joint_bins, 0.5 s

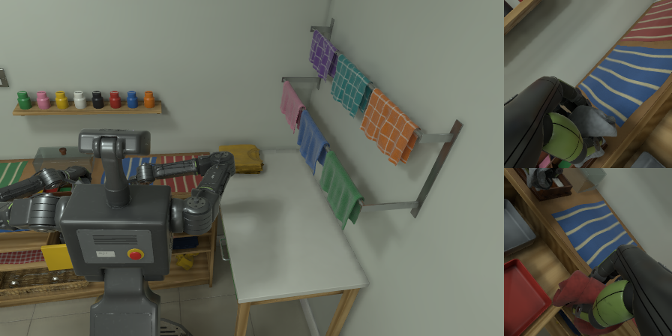R joints 85 20 -100 115 43 -71 78, 420 46 285, 1 0 -100, 88 47 1, 12, tips 16 26 126, 21 53 126, 4 53 126, -13 47 122, -28 49 109. L joints 34 73 -50 120 36 -38 45, 487 276 287, 30 -10 -95, -91 27 -31, 22, tips 15 -27 124, 21 -66 125, 4 -64 125, -13 -61 121, -28 -63 109. Torso joints 427. Base. Camera -791 -245 1383, 79 -12 -60, -8 -99 10

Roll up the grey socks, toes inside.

128 128 128 128 128 128 128 1 128 128 128 128 128 128 128 128 128 128 128 128 128 128 128 128 128 128 128 128 128 128 57 128 128 128 128 128 128 128 128 128 128 128 128 128 128 128 128 112 128 149
